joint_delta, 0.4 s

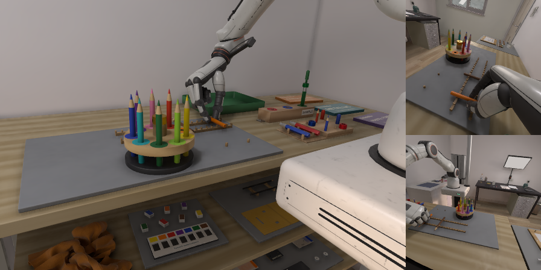R joints 11 55 68 -115 -102 108, 619 8 36, -36 1 -93, 2 100 0, 0, tips 21 53 176, 23 81 177, 9 62 93, -14 58 82, -31 58 74. Torso joints 507. Base. Camera -51 464 273, 79 -50 -35, -52 -85 4

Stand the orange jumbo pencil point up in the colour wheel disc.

R503415608545508335500t501512496i502490497m500500497r500502497l500501498 B500500500
